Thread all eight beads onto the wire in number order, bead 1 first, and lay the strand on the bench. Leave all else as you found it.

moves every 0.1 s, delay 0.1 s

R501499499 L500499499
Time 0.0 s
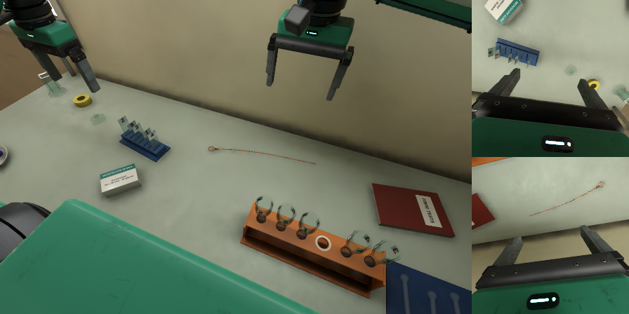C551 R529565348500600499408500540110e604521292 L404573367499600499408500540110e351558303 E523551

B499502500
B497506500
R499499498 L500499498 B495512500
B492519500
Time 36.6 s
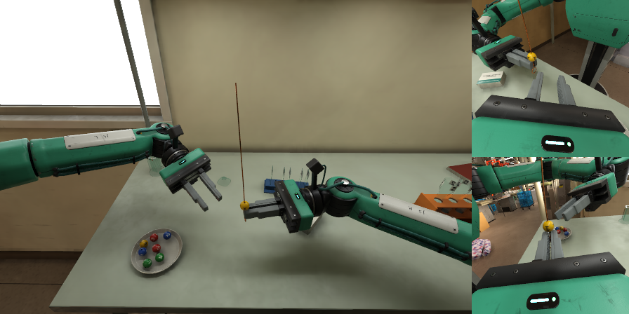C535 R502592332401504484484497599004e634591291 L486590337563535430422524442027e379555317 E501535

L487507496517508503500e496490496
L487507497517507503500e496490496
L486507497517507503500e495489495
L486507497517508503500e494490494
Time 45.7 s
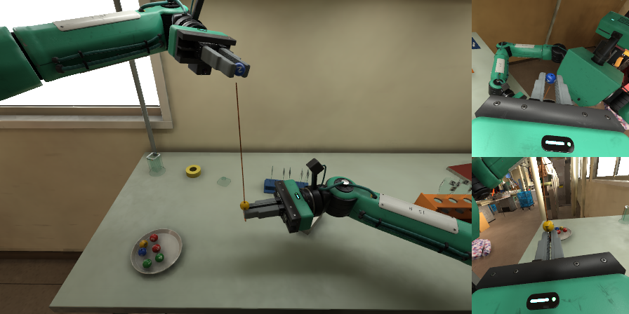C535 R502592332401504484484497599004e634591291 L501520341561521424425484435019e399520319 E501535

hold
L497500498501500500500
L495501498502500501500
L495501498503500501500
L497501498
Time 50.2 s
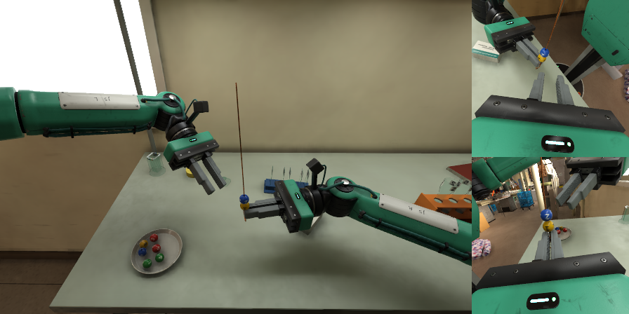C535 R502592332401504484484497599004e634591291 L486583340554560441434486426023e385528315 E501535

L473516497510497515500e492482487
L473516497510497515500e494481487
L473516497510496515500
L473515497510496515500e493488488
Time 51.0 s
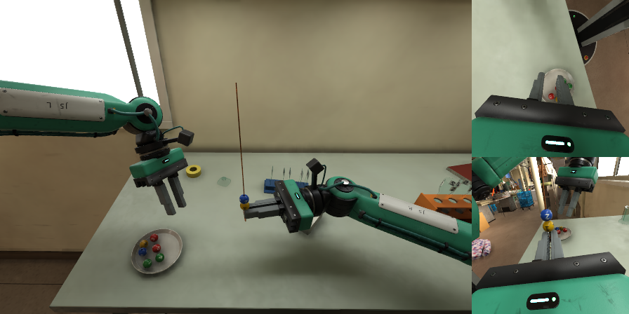C535 R502592332401504484484497599004e634591291 L463597338525592469450485415023e376518304 E501535

L473515498510496516500e491505495
L474517497510496515500e491509497
L478521497509497514500e496509502
L483524498508497512500e499512506
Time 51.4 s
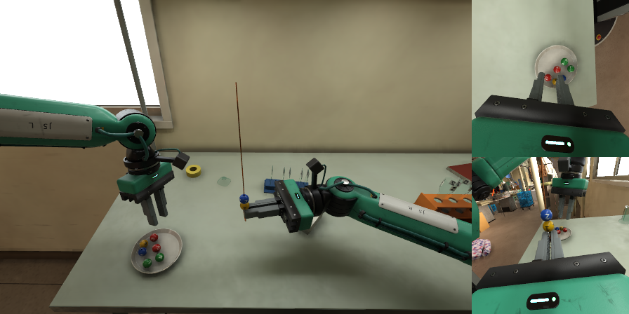C535 R502591332401504484484497599004e634591291 L453604338508598482458487410023e373520302 E501535

L490522499506498509500e503510508
L495516499504499506500
L499508498
L500502499501500501500
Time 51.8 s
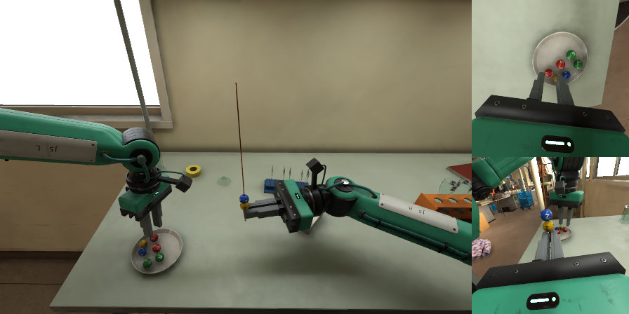C535 R502592332401504484484497599004e634591291 L449613338496599490462489408023e373523304 E501535

hold
L499499499
hold
hold
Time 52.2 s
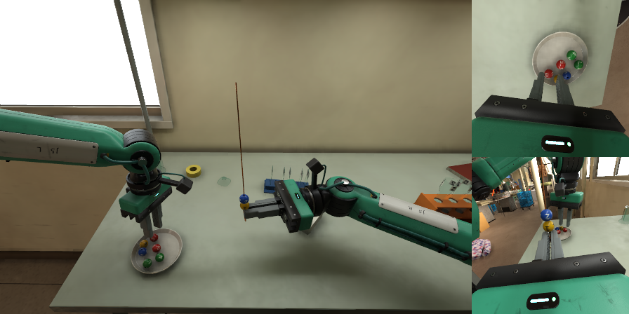C535 R502592332401504484484497599004e634591291 L449613338496599490462490408023e373523304 E501535

hold
hold
hold
hold
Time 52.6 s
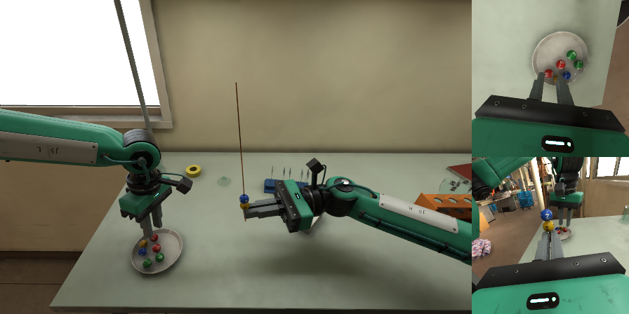C535 R502592332401504484484497599004e634591291 L449613338496599490461490408023e373523304 E501535

hold
hold
hold
hold
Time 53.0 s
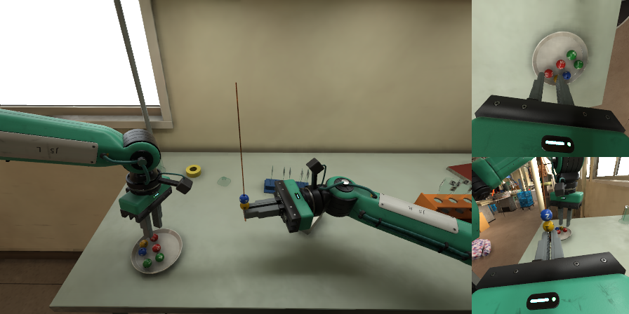C535 R502592332401504484484497599004e634591291 L449613338496599490461490408023e373523304 E501535

hold
hold
L500499499500499500500
L500500499502495501500
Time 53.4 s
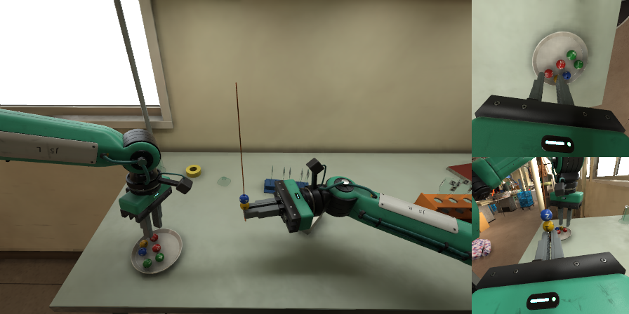C535 R502592332401504484484497599004e634591291 L449613338496599490462489408023e373523304 E501535

L500500499504491502500
L500499499506487503500e498505501
L500499499507485504500
L500500500507484504500
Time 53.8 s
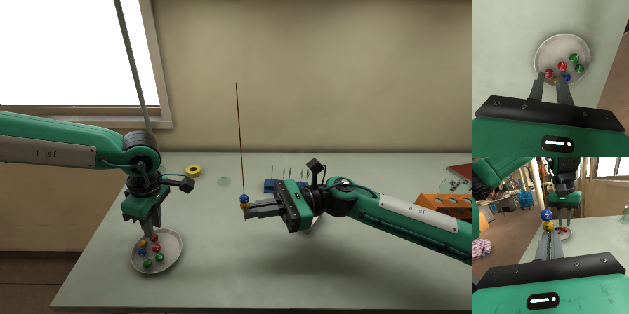C535 R502592332401504484484497599004e634591291 L449613338494600496477494403023e373523304 E501535

L501500500508483504500
L500500499508483504500
L499499499507484504500
L499499499506487503500
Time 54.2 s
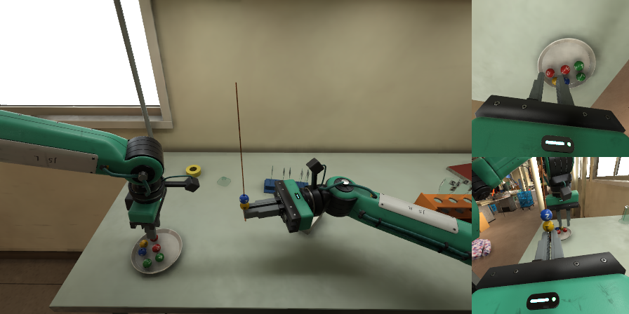C535 R502592332401504484484497599004e634591291 L449613338488599504502505400023e375521305 E501535

L500499499505490502500
hold
hold
L499500499500500500500
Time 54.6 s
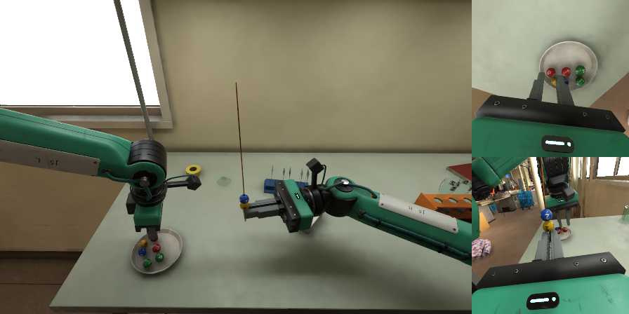C535 R502592332401504484484497599004e634591291 L449613338485599508514510401023e377519305 E501535

hold
hold
L500499499
hold
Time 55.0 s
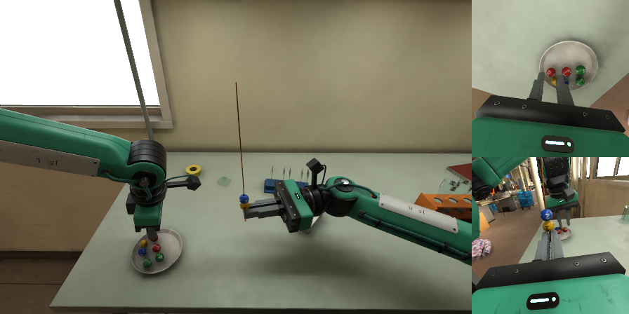C535 R502592332401504484484497599004e634591291 L449613338485599508514510402023e377519305 E501535

L501499500
hold
hold
hold
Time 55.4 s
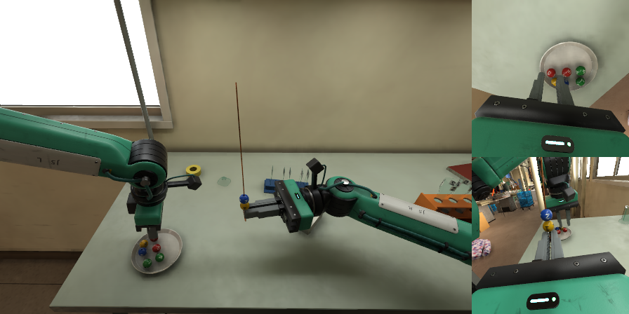C535 R502592332401504484484497599004e634591291 L449613338485599508514510401023e378519305 E501535

L498508498e496513504
L496516498e493524507
L496517499e495520506
L497513500e498512504
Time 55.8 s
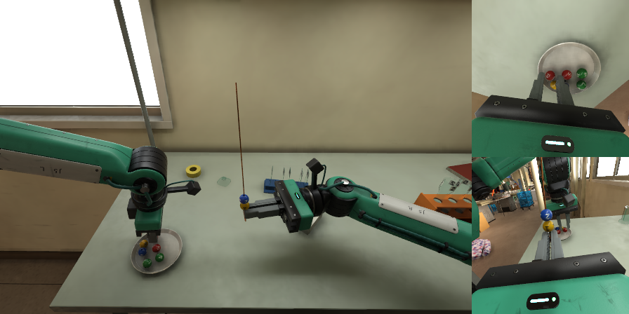C535 R502592332401504484484497599004e634591291 L448618338485599508514510401023e376524307 E501535

L499507499
L500502499
hold
hold
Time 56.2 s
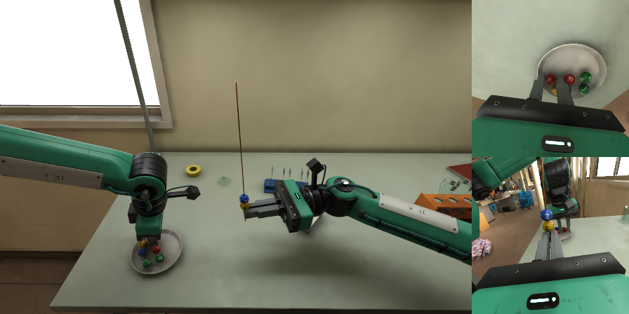C535 R502591332401504484484497599004e634591291 L448621338485599508514510401023e375527308 E501535

hold
hold
hold
hold
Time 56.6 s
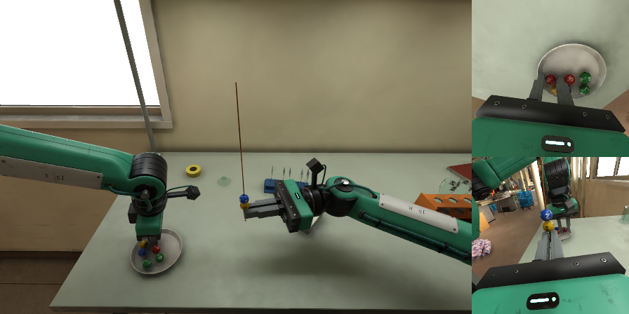C535 R502591332401504484484497599004e634591291 L448621338485599508514510401023e375527308 E501535

hold
hold
hold
hold
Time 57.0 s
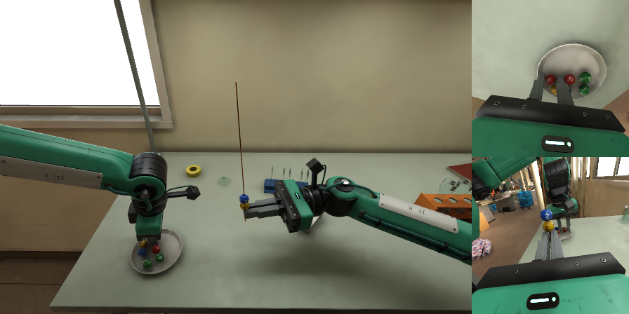C535 R502591332401504484484497599004e634591291 L448621338485599508514510401023e375527308 E501535

hold
hold
L499499499500500501493
hold
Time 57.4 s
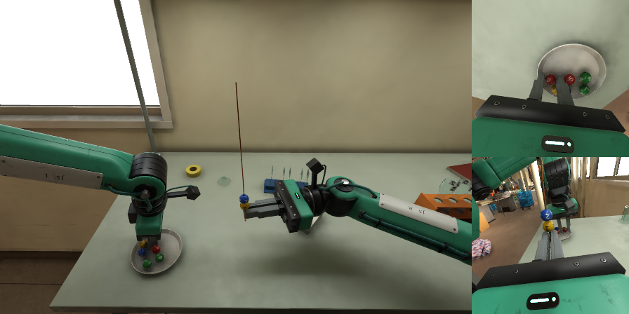C535 R502591332401504484484497599004e634591291 L448621338484598508514510401019e376527308 E501535

hold
hold
hold
L501496499
L501491499
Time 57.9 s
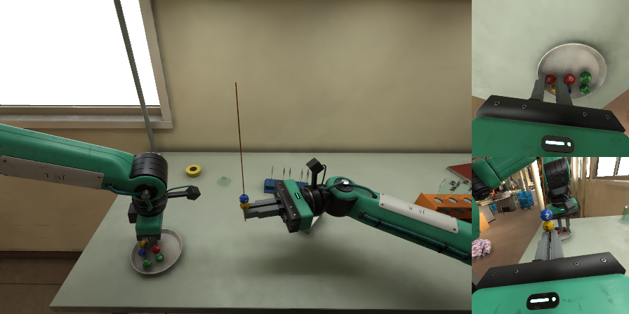C535 R502591332401504484484497599004e634591291 L448620338484598508514510401019e376526308 E501535

L502483498500500499500
L504476498499500497500
L507472499498500494500
L509471500497500492500
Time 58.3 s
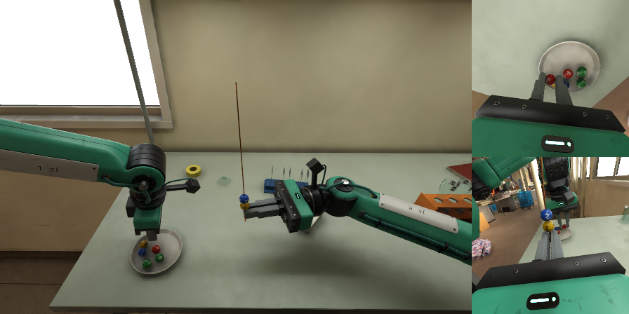C535 R502591332401504484484497599004e634591291 L449614337486599507514509401019e374524306 E501535

L511471501496500489500
L514471502496500485500e488502489
L515470502495499483500e487504489
L516468503494499482500e488507491
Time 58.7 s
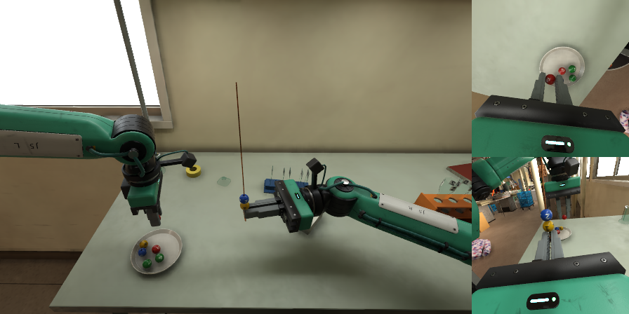C535 R502592332401504484484497599004e634591291 L455600338506600501515500401019e367524299 E501535

L516468503494500482500
L516468503495500482500
L516467502495500482500
L516467502494500482500
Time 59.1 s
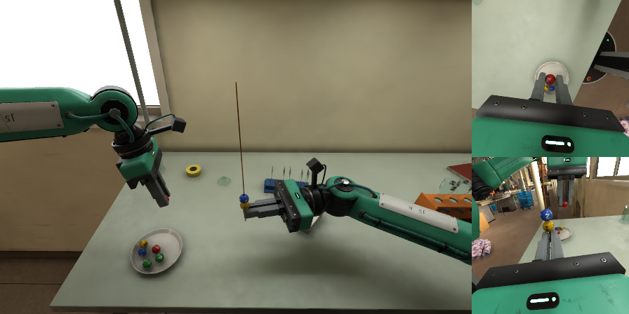C535 R502591332401504484484497599004e634590291 L461587340529596494514489402019e364527297 E501535

L516467502494500482500
L516466503495500482500e497507500
L516465503495500482500
L516465502494500483500
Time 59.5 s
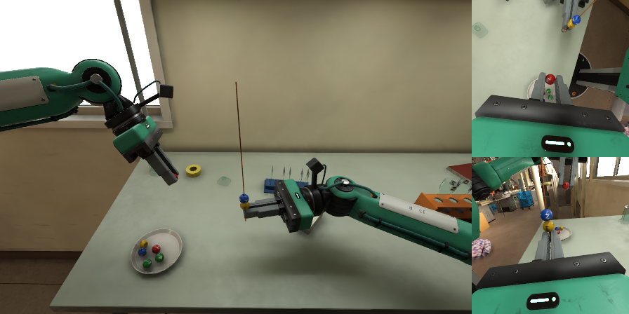C535 R502591332401504484484497599004e634590291 L468570341556582485509476403019e361531296 E501535

L515466502494500483500
L515466503494500482500
L515465503494500482500
L515464502495500482500e502508506
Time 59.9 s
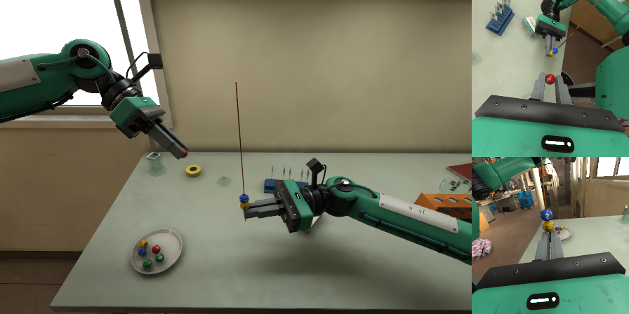C535 R502591332401504484484497599004e634591291 L475555343575563478501465406019e361536298 E501535

L515464503495499482500e503507506
L514464503494499482500e504510508
L514465503494500482500e505511509
L515465503495500482500
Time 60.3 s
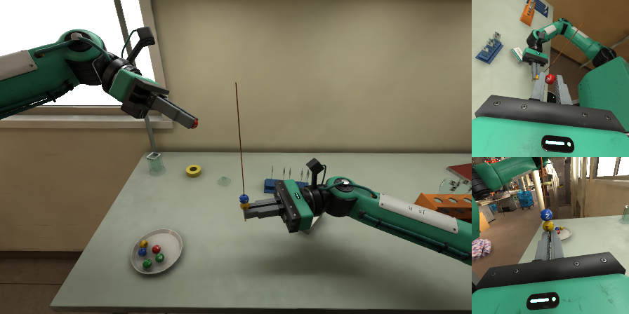C535 R502592332401504484484497599004e634591291 L480542345587542475493459409019e362538300 E501535

L516467502495500482500
L517469501494500482500
L521474500494500482500
L524479499495500482500
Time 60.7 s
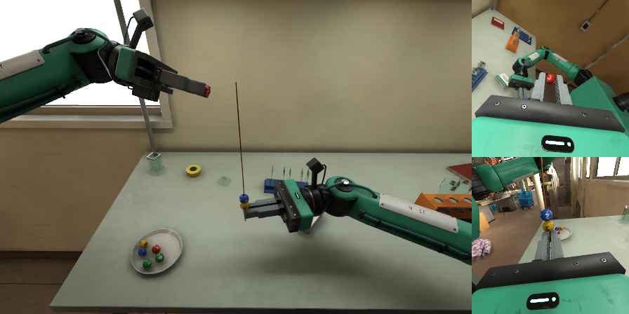C535 R502591332401504484484497599004e634590291 L487527346595515472481455413019e365543304 E501535

L526485497495500483500
L525491496495499486500
L520496496497499489500
L513498496498500493500
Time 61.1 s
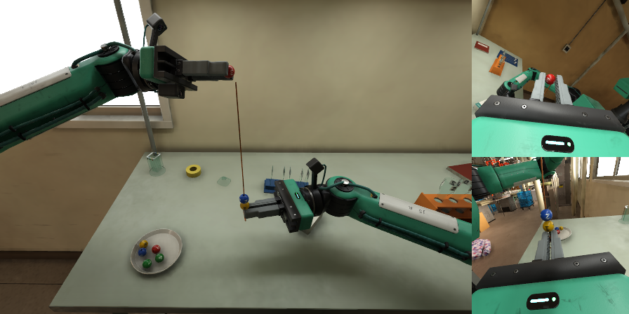C535 R502591332401504484484497599004e634590291 L498520345595488472470454417019e372554312 E501535

L506499497
L502499498500500499500
hold
hold
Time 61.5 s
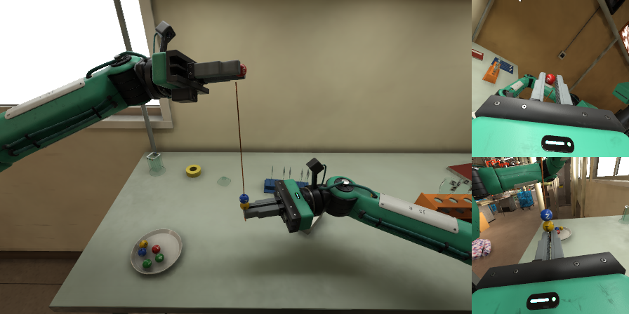C535 R502591332401504484484497599004e634590291 L501520345595483472468454417019e373556313 E501535

L498499496499500499500
L496499493499500498500
L495498493499500498500e495501496
L496498494499500498500e496502497
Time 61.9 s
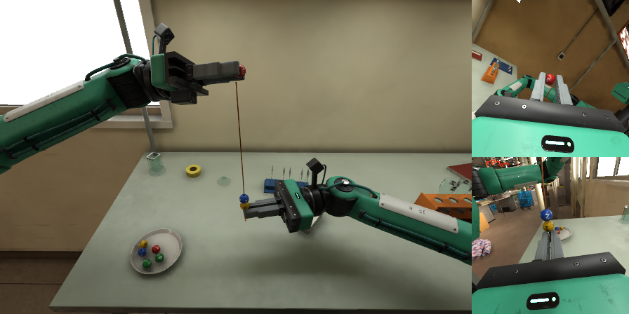C535 R502591332401504484484497599004e634590291 L500520344594481473467454418019e372558312 E501535

L497499494
L498499496
L499501497
L500502498
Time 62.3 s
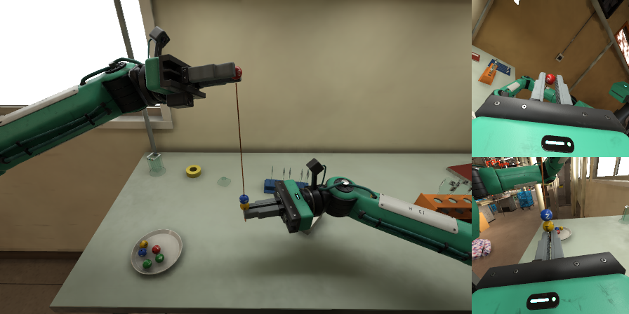C535 R502592332401504484484497599004e634591291 L499520342594479473466454418019e370558311 E501535

L500503498
L500503498
L500504498
L500504498
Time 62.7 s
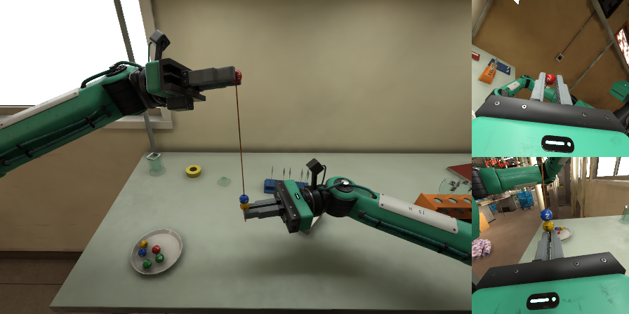C535 R502592332401504484484497599004e634591291 L499521342594479473466454418019e370559311 E501535

hold
hold
L500499498
hold
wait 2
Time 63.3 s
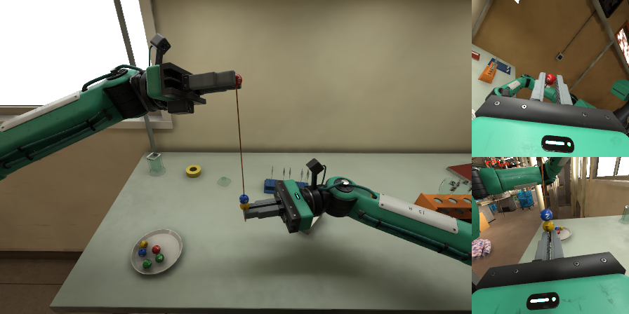C535 R502592332401504484484497599004e634591291 L499523341594479473466454418019e370560311 E501535

L501508497500500499500
L502518495499500498500
L502528494
L502534492500500499500
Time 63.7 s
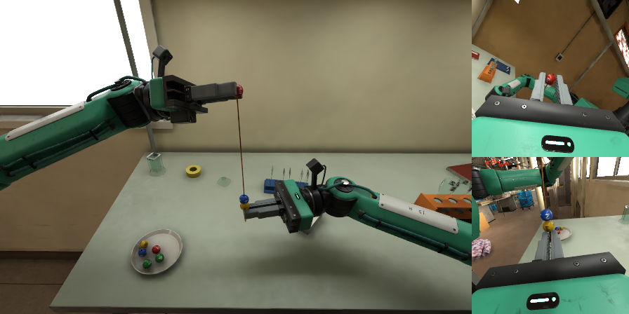C535 R502592332401504484484497599004e634591291 L499528340594477473466454418019e370563310 E501535

L503538490e498522496
L504539490501500499500e499522496
L504539491502500500500
L504539491504500501500
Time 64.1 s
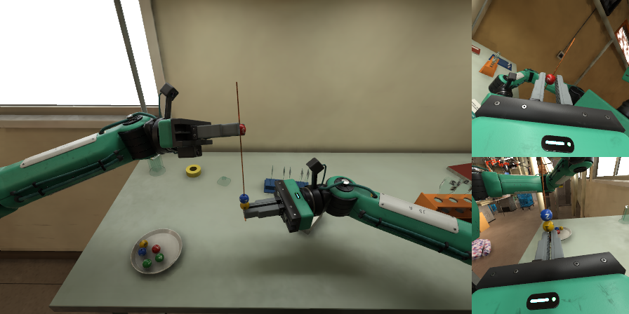C535 R502591332401504484484497599004e634590291 L501547336594477473465455418019e368576308 E501535

L504540492505500501500
L504540493505500502500
L503537494505500503500
L502532495506500503500e499508497
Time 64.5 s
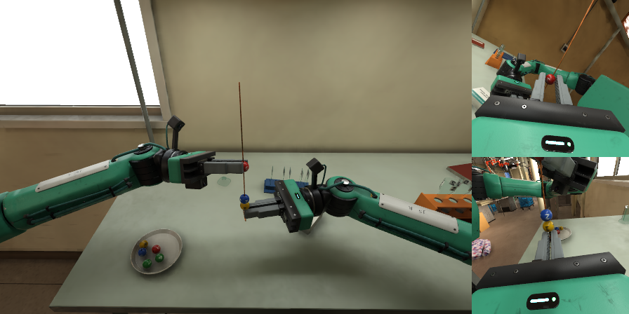C535 R502591332401504484484497599004e634591291 L503563334594481472467460415019e369582306 E501535

L501525496505500502500e501505499
L501520497504500502500e501505499
L501511498e501503500
hold
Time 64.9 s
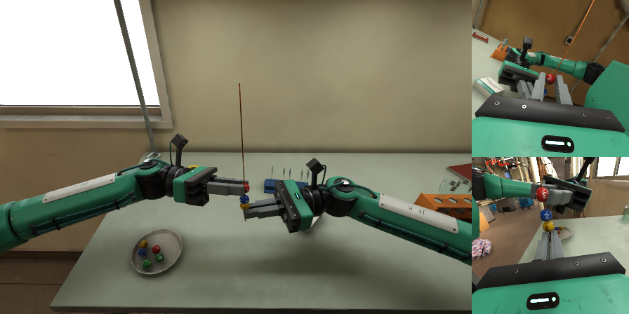C535 R502592332401504484484497599004e634591291 L503574333595485471468465412019e369586305 E501535

hold
R500499499
hold
hold
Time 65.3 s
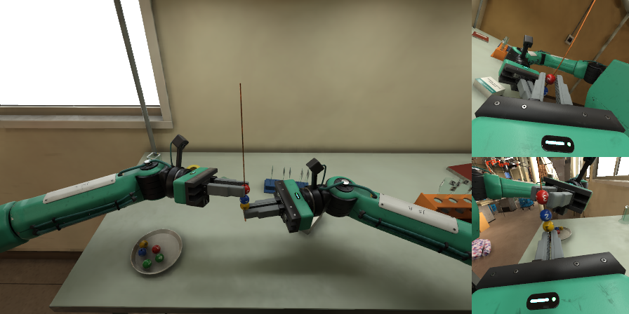C535 R502592332401504484484497599004e634591291 L503574333595486471468465412019e369586305 E501535

L500499499500500500510
L500499499500500500508
hold
L494500500501500501500
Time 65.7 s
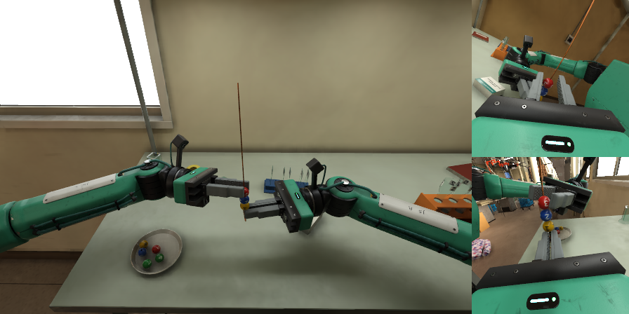C535 R502592332401504484484497599004e634591291 L503574333595486471468465412027e369586305 E501535

L487502502502500502500
L479505503503500506500
L472509503504499509500
L470512501506499512500
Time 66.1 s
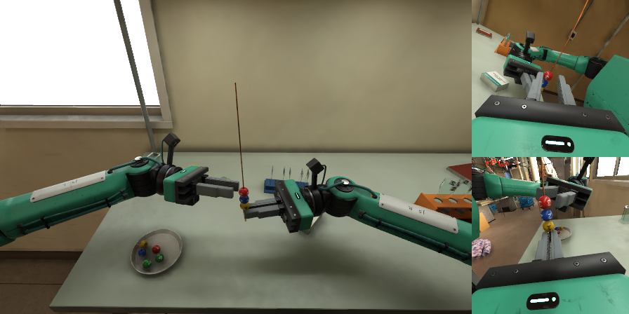C535 R502592332401504484484497599004e634591291 L497576334595493471470466411027e365583303 E501535

L473514497508499515500
L477514494508499516500e484472487
L479514492508499516500e487472488
L480515492508499516500
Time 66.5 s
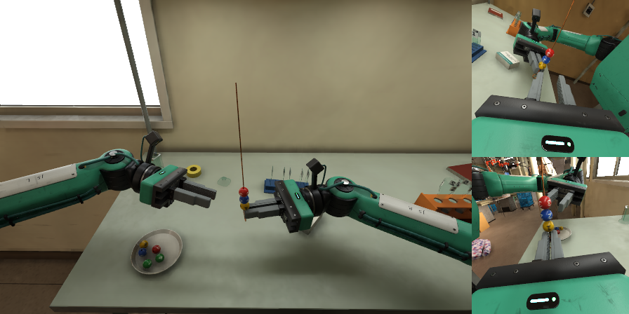C535 R502592332401504484484497599004e634591291 L485582333595516474479471407027e356572296 E501535

L480515492508500516500
L480514492508500516500
L480514492508499516500
L480514492509499516500
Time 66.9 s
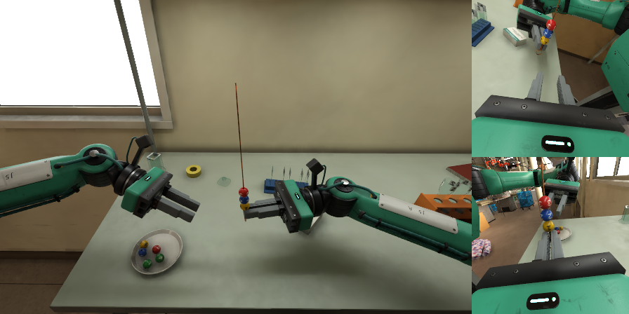C535 R502592332401504484484497599004e634591291 L476589330588541478486478403027e351563290 E501535

L479514493509499516500
L479514492508499516500e496482490
L479514492508499516500e496483490
L479513493508499517500e497489492
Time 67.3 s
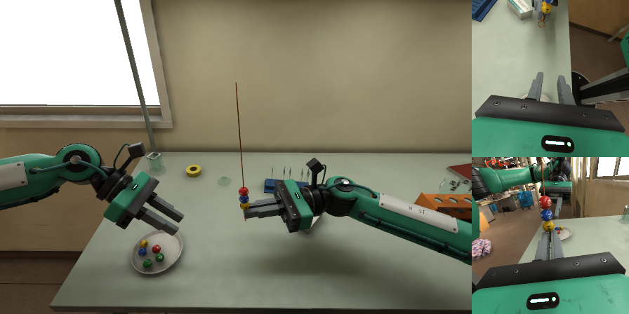C535 R502591332401504484484497599004e634590291 L466595327575566488493490401027e347553283 E501535

L478513493508499517500e495492491
L479515493508499516500e496492492
L480516494508499516500
L484519496507499515500
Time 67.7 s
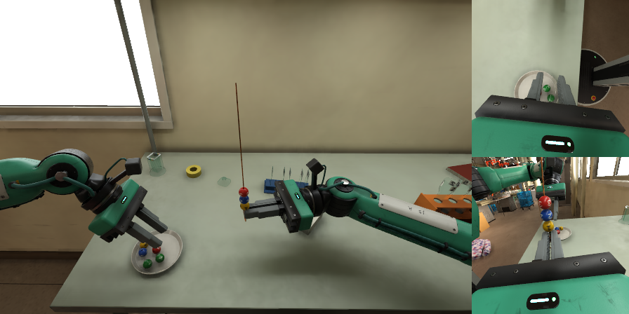C535 R502592333401504484484497599004e634591291 L458602325559581497495500400027e345551279 E501535

L489522497507499514500
L494522498506500512500
L499517499504500508500
L501510500502500504500
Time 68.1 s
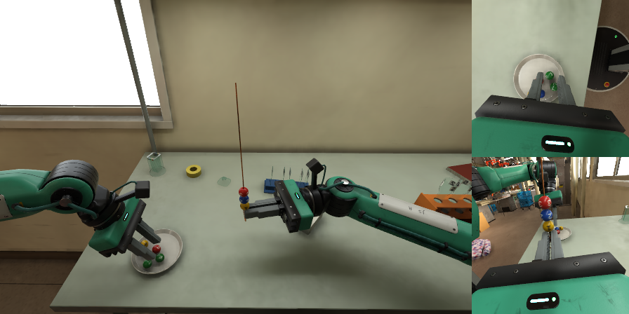C535 R502592333401504484484497599004e634591291 L454611324543590506495509400027e346550280 E501535

hold
L500500499
hold
hold
L502506499
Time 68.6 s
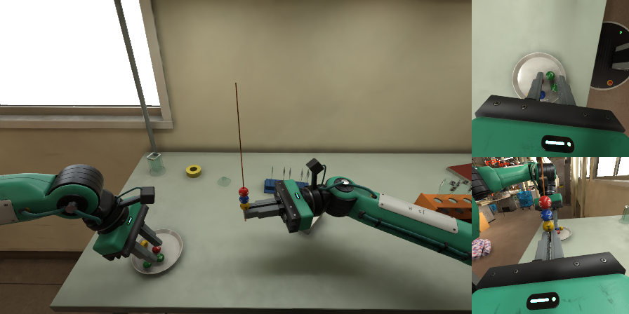C535 R502592333401504484484497599004e634591291 L454613324541591507495509401027e347550282 E501535

L505513499
L506514500e506501510
L505511500
L504505500
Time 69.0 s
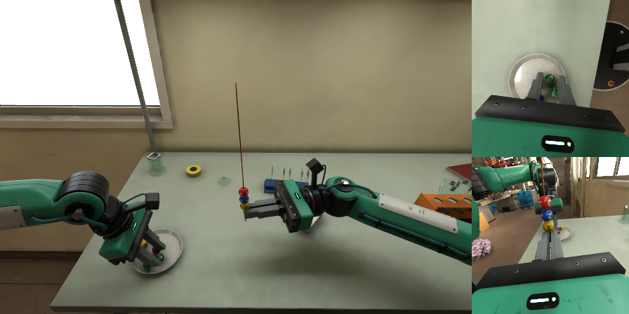C535 R502592333401504484484497599004e634591291 L456618324541591506495509401027e348551285 E501535

hold
L500500499
hold
L500499499500500500488
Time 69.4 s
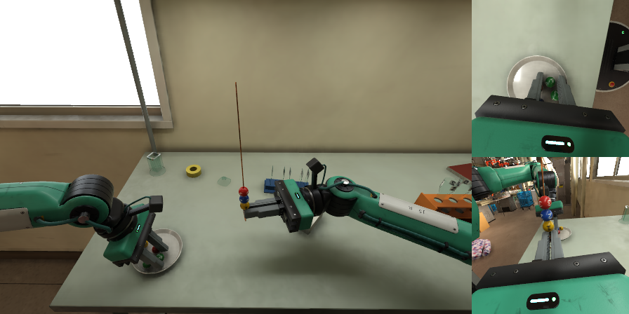C535 R502591333401504484484497599004e634591291 L456619325541591507495509401027e349551286 E501535

hold
hold
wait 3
L500498499
L499495499
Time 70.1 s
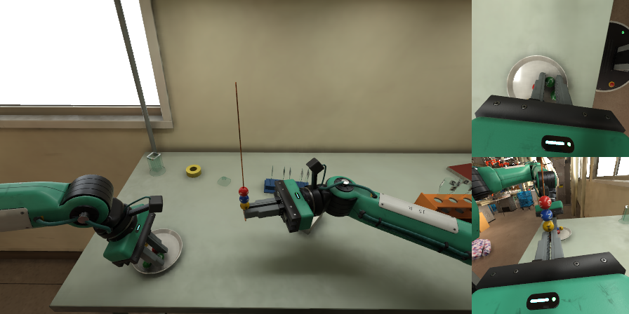C535 R502591333401504484484497599004e634591291 L456619325541591506495509401019e349551286 E501535

L497490499
L496482498499499500500
L496476498498498500500
L499473500496496501500
